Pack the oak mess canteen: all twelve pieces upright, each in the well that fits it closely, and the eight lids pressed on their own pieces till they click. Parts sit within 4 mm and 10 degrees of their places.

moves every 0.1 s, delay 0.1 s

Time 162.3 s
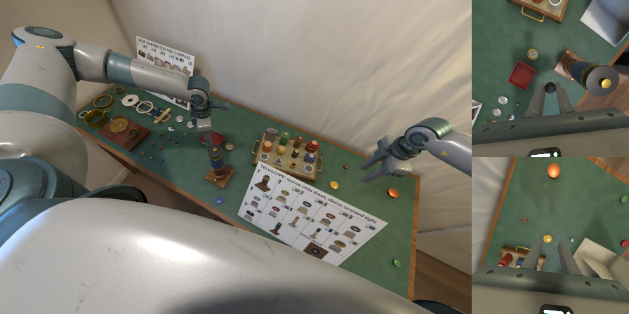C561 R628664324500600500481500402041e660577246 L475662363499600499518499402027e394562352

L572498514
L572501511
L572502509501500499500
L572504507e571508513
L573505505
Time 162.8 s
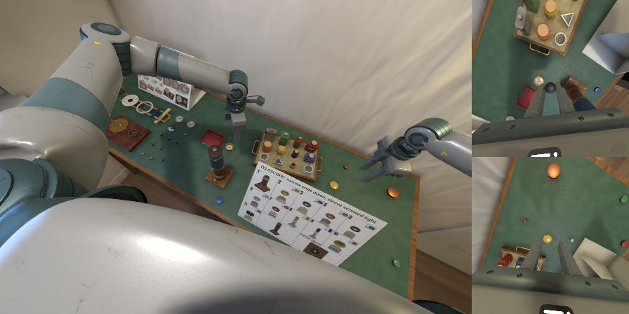C561 R628664323500600500481500402041e660577246 L505663369499600499518499402027e422565362

L573506503
L573507500
L572508498
L571510496
L571511494e573513487
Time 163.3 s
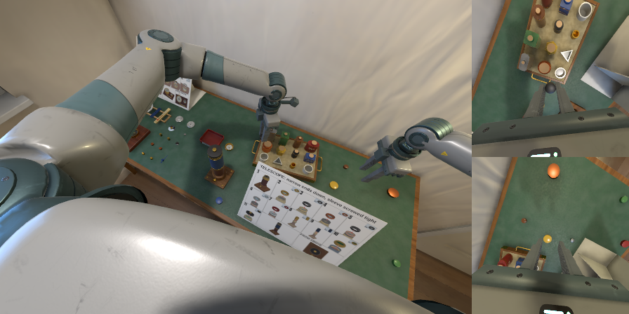C561 R628664323500600500481500402041e659577246 L535666370499600499518499402027e452569364

L571512492
L570513490
L568514489
L560513488
L549513489
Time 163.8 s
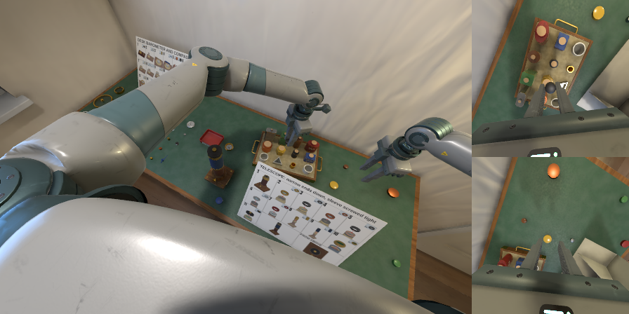C561 R627664323500600501481500402041e659577246 L562670367499600499518499402027e482575357

L532513492
L516513496
L505510499
hold
L499502499
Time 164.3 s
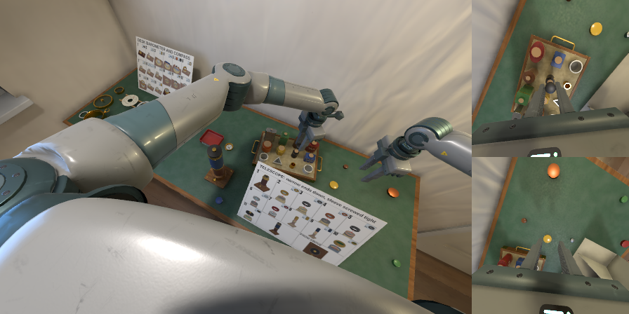C561 R627664323500600501481500402041e659577247 L575676365500600500518500402027e496581349

hold
hold
hold
hold
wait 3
L497498500
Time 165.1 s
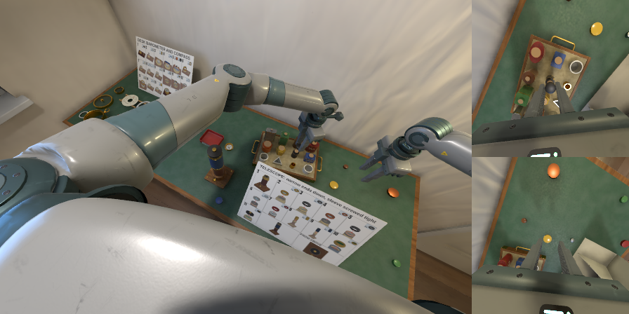C561 R627664323500600501481500402041e659577246 L576677365500600500518500402027e496581349

hold
hold
L497499499
hold
L498499499
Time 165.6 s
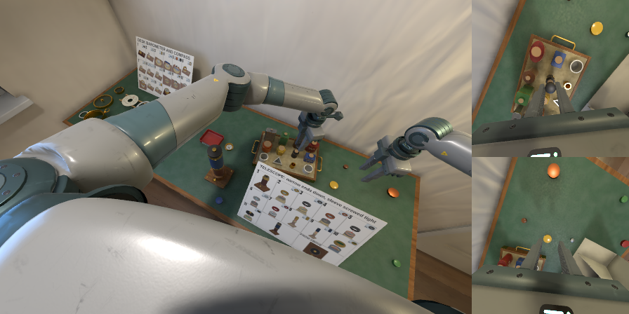C561 R627664323500600501481500402041e659577246 L575677365500600500518500402027e495581349

hold
L499503499
L499510499e509505494
L499517499
L499519499
L499517499
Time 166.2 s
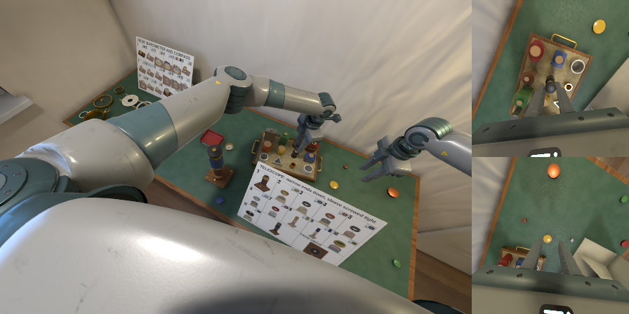C561 R627664323500600501481500402041e659577246 L575680365500600500518500402027e496582348

L499513499
L499510499
L499508499
L499505500
L498503499
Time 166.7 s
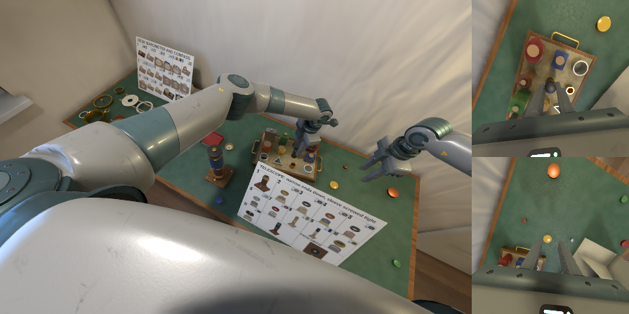C561 R627664323500600501481500402041e659577246 L575686365500600500518500402027e498586346

hold
hold
hold
L499502499
L499505499
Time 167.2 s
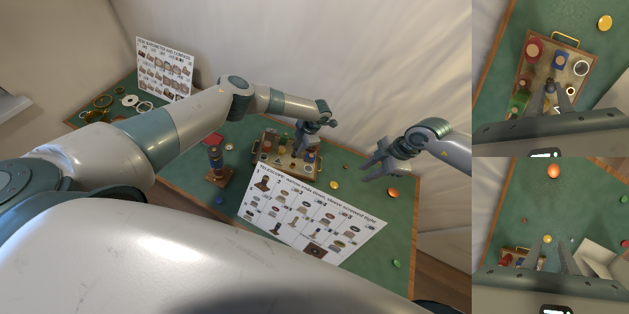C561 R627664323500600501481500402041e659577246 L575687365500600500518500402027e498587345

L499507499
L498508499
L498508499
L498507499
L498503498
L497497498
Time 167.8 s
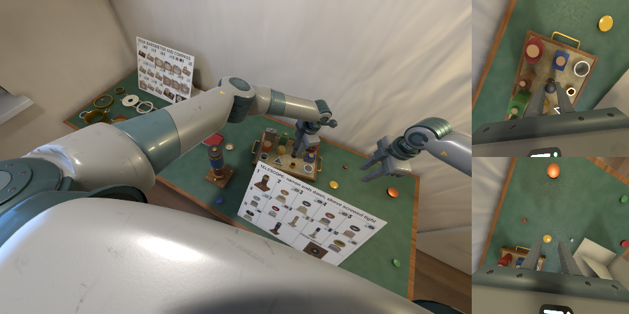C560 R627664324500600501481501402041e659577247 L576688366500600500518500402028e499588345

L497493498
L498490498
L498490499
hold
L498496499
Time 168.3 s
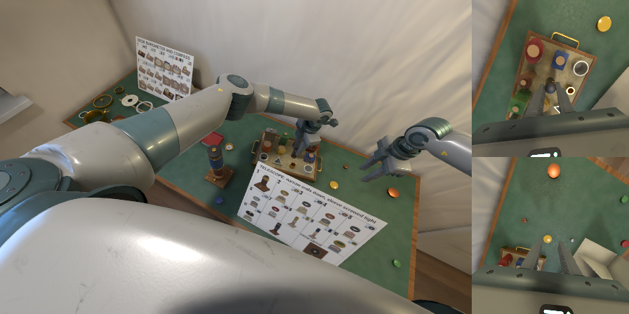C561 R627664323500600500481500402041e659577246 L575686365500600500518500402027e497586346

hold
hold
hold
L498503499
L498506499500500500510
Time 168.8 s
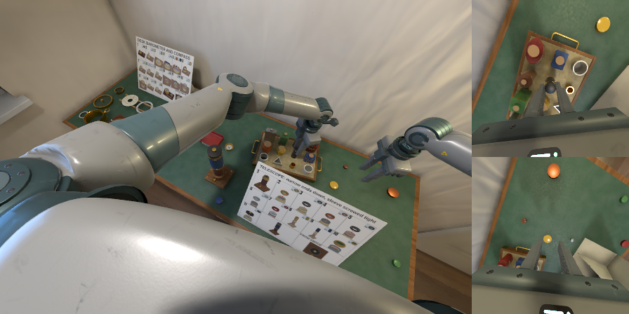C561 R627664323500600501481500402041e659577246 L575685365500600500518500402027e497586346

L498507499500500500508
hold
hold
L499499499
hold
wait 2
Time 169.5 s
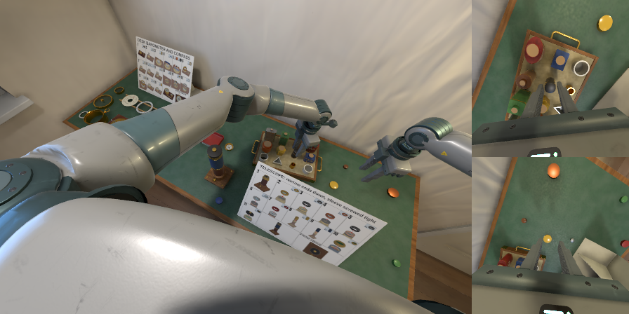C561 R627664323500600501481500402041e659577246 L575687365500600500518500402035e498588345

L499492499
L497485499
L490480501
L480479502e481486516
L463481506e466483524
L449483507
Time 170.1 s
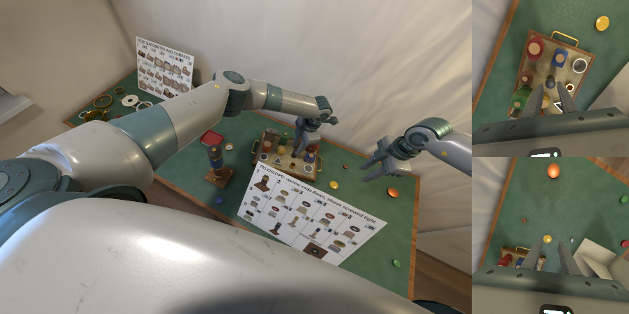C561 R627664323500600501481500402041e659577247 L573683365500600500518500402035e494584349

L437485509
R500499499 L432486509
R506499498 L429486510e435486522
R515500497 L429487510e437485518
R531504496 L429488510
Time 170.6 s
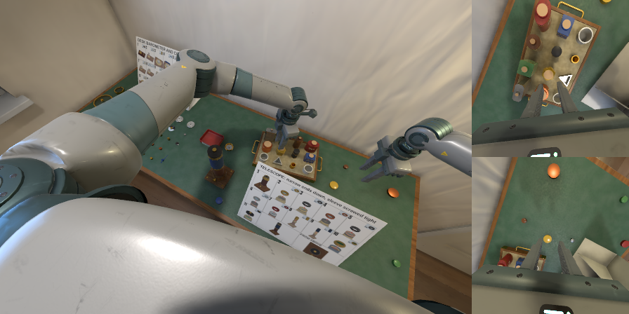C561 R628664323500600501481500402041e659577246 L552677368500600501518501402035e470578360

R546510495 L429488510
R557516493 L429489510
R562521492 L429489511
R563526493e500503495 L429489511e438486499
R562529493500500500521 L429489511
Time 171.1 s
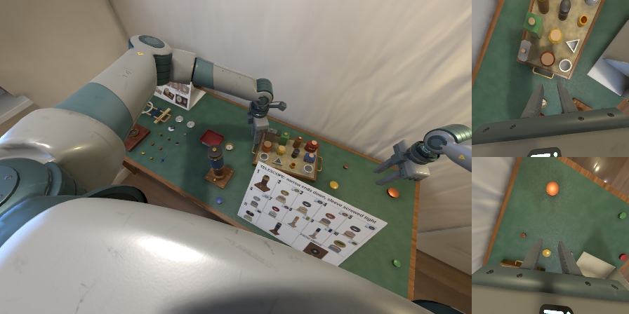C561 R646669322499600500481500402041e661576241 L521672373500600500518500402035e442572364

R561533493 L429489510
R560535493 L429490510
R557537493 L429490510
R553538494 L430490510e444487484
R543537495 L430491510e447486482
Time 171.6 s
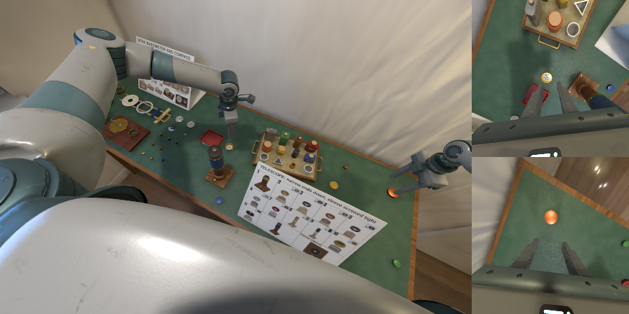C561 R672683319498600500481499402062e660581242 L492668378501600500518500402035e415566360

R531534497 L432491510
R518527498501500498500 L438492509
R508520499 L446493507
R502512499 L460495505
R500506499 L473496503
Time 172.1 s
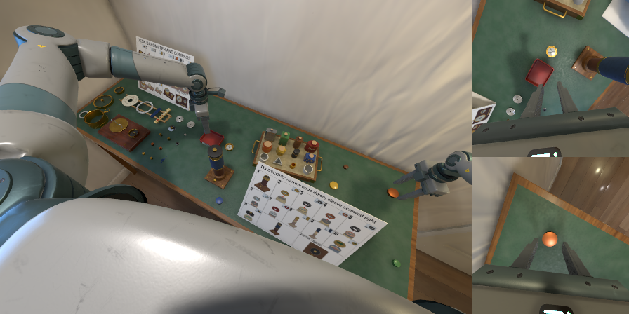C561 R685697318499600500481500402062e655589248 L466665382500600500518500402035e394562352

R499503500 L485497502
hold
hold
hold
hold
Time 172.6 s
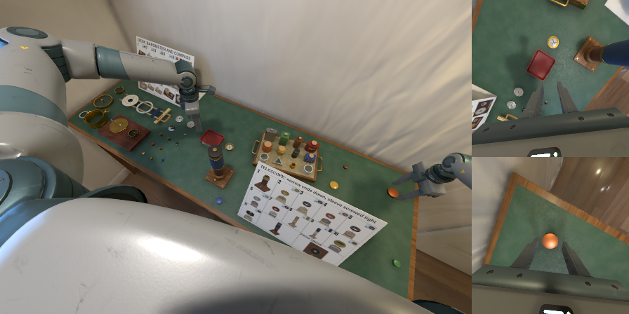C561 R685699318500600500481500402062e655590249 L459664383500600500518500402035e389561349

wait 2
R499498499 L500500498
L501500499
hold
R499498499
hold
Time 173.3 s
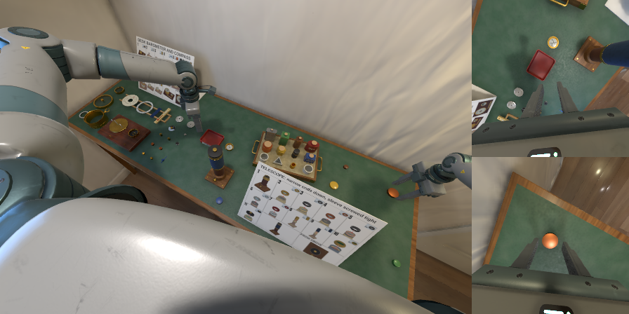C561 R685699318500600500481500402062e655590249 L459664383500600500518500402035e389561349

hold
R499503499
R500508499
R500513499
R500515499
R500513500
R500509500
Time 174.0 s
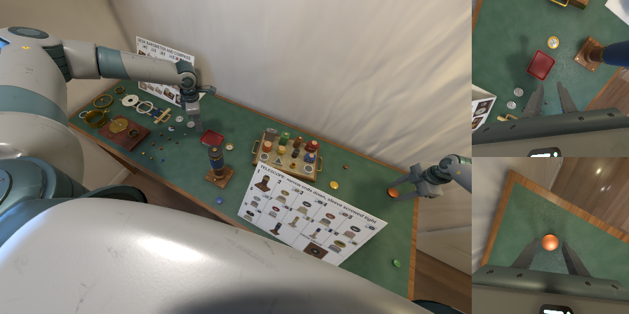C561 R686702318499600500481500402062e653592251 L459664383500600500518500402035e389561349

hold
R499501499
hold
R499499499500500500460
R499499499500500500460
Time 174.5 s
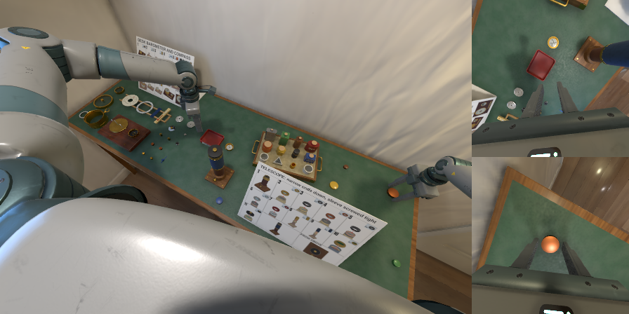C561 R686705318500600501481500402062e652594252 L459664383500600500518500402035e389561349

R499499499500500500460
R499499499500500500490
R499498499500500500490
R499498499500500500490
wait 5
R499491499
R499482499
R500470499
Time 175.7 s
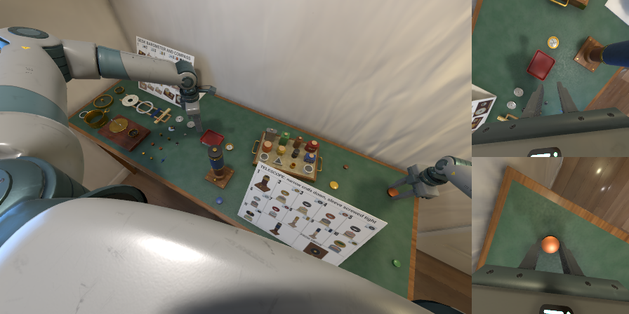C561 R685705318499600500481500402044e652593252 L459664383500600500518500402035e389561349

R498461499
R490460502
R478465507
R462471514
R448476519
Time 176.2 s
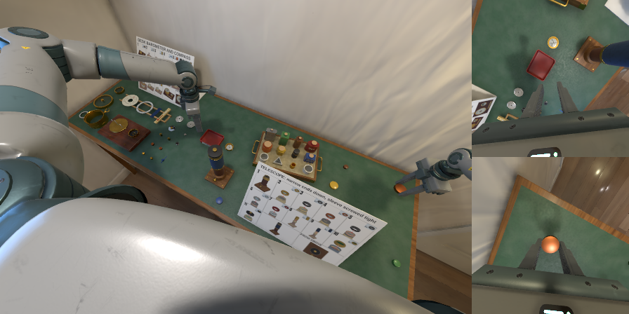C561 R683691319500600501481501402044e657585246 L459664383500600500518500402035e389561349

R439479523
R434483525
R433485526
R433486526e492500525
R433488525
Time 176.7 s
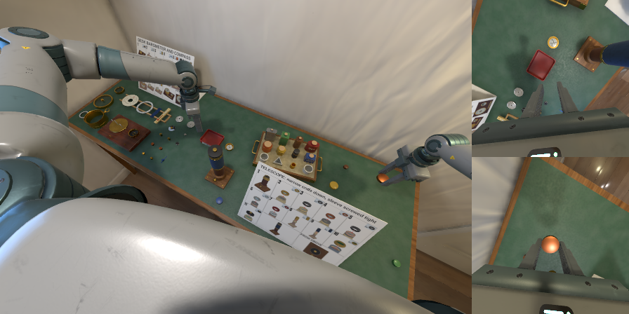C561 R660683328500600500481500402044e657583249 L459664383500600500518500402035e389561349

R433489525
R432489525
R432490526
R432491526
R433491526
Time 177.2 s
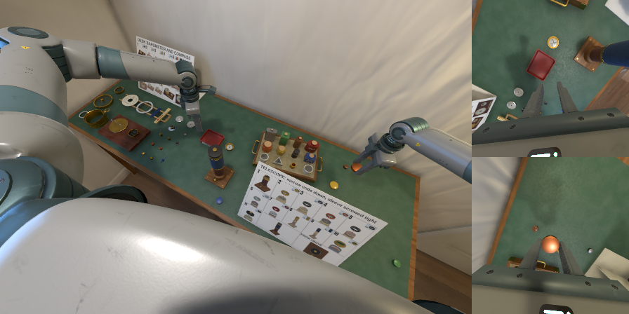C561 R632679339500600500481500402044e653584260 L459664383500600500518500402035e389561349

R433492526
R433492525
R433493525 L500499498
R433493525
R432493526
